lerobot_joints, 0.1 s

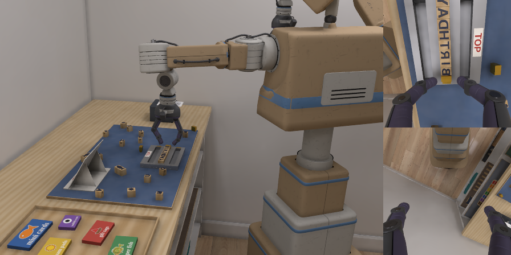R joints 149 -13 -119 77 -59 64 93, 347 -12 351, 0 0 -100, 0 100 0, 126, tips 0 -74 146, 0 74 147. L joints 91 90 -102 122 -80 -6 6, 227 489 55, -1 0 -100, 42 91 0, 34, tips 0 25 146, 0 -25 147. Torso joints 495. Base. Camera -1132 835 629, 89 -29 -35, -30 -95 2
{"right_j1.pos": 149.2, "right_j2.pos": -12.5, "right_j3.pos": -119.2, "right_j4.pos": 77.1, "right_j5.pos": -59.1, "right_j6.pos": 64.1, "right_j7.pos": 92.7, "right_grip.pos": 100, "right_thumb_x.pos": 0.0, "right_thumb_y.pos": -74.4, "right_thumb_z.pos": 146.1, "right_index_x.pos": 0.0, "right_index_y.pos": 73.7, "right_index_z.pos": 146.7, "left_j1.pos": 91.2, "left_j2.pos": 90.4, "left_j3.pos": -102.1, "left_j4.pos": 121.7, "left_j5.pos": -79.8, "left_j6.pos": -6.4, "left_j7.pos": 5.7, "left_grip.pos": 27, "left_thumb_x.pos": 0.0, "left_thumb_y.pos": 25.2, "left_thumb_z.pos": 145.9, "left_index_x.pos": 0.0, "left_index_y.pos": -25.0, "left_index_z.pos": 146.7, "t1.pos": 494.6, "forward.pos": 0.0, "left.pos": 0.0, "turn_left.pos": 0.0}

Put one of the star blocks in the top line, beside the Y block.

{"right_j1.pos": 149.2, "right_j2.pos": -12.5, "right_j3.pos": -119.1, "right_j4.pos": 77.2, "right_j5.pos": -59.2, "right_j6.pos": 64.1, "right_j7.pos": 92.8, "right_grip.pos": 100, "right_thumb_x.pos": 0.0, "right_thumb_y.pos": -74.4, "right_thumb_z.pos": 146.1, "right_index_x.pos": 0.0, "right_index_y.pos": 73.6, "right_index_z.pos": 146.8, "left_j1.pos": 92.6, "left_j2.pos": 94.1, "left_j3.pos": -99.9, "left_j4.pos": 123.6, "left_j5.pos": -83.2, "left_j6.pos": -4.8, "left_j7.pos": 0.7, "left_grip.pos": 27, "left_thumb_x.pos": 0.0, "left_thumb_y.pos": 25.3, "left_thumb_z.pos": 145.9, "left_index_x.pos": 0.0, "left_index_y.pos": -25.5, "left_index_z.pos": 146.6, "t1.pos": 494.7, "forward.pos": 0.0, "left.pos": 0.0, "turn_left.pos": 0.0}
